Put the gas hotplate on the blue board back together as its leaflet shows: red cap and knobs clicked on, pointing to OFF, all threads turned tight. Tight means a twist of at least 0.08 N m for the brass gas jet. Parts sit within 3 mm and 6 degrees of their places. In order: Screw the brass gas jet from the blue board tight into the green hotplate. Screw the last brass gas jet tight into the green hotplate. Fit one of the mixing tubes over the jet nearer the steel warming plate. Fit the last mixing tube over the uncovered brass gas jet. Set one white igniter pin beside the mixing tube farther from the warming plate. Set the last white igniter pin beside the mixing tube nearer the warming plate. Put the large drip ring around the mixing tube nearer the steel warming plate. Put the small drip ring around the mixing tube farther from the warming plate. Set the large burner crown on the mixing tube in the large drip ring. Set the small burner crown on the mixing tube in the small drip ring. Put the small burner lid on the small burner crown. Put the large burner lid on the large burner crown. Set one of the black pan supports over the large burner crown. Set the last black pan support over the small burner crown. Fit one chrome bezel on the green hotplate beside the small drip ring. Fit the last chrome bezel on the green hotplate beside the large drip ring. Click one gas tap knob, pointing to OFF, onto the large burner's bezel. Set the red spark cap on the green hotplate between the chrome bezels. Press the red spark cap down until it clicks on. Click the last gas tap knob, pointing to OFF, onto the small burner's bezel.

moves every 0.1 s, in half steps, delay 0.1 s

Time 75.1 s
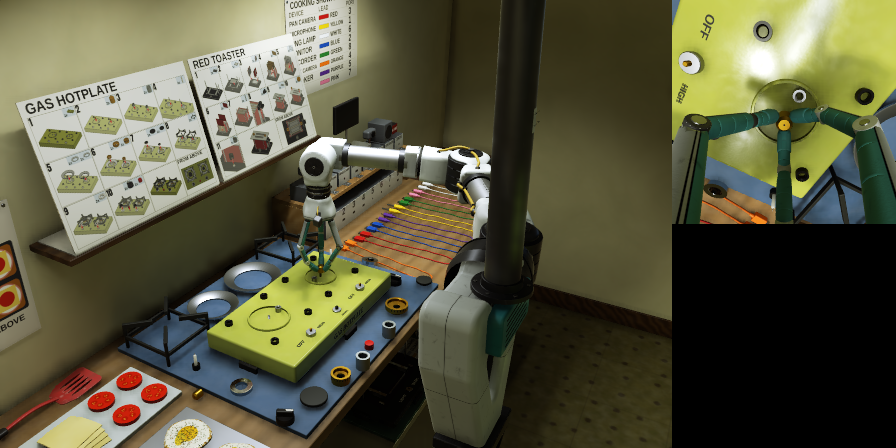C526 R488703600501600500414500551014t500487699i511507699m488507699e576633587

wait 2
R499502497
R497508498499500497500
R497514498
R498516496
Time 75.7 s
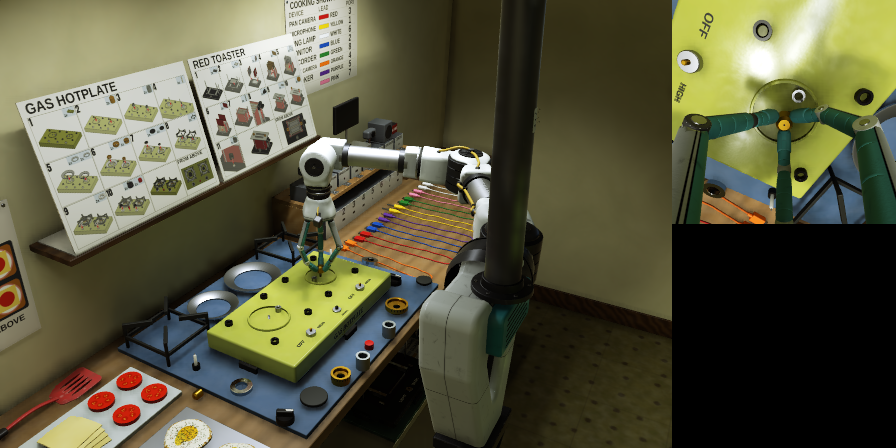C526 R488704600501600500414500551014t500487699i511507699m488507699e575633587

R499512497m509495497
hold
hold
hold
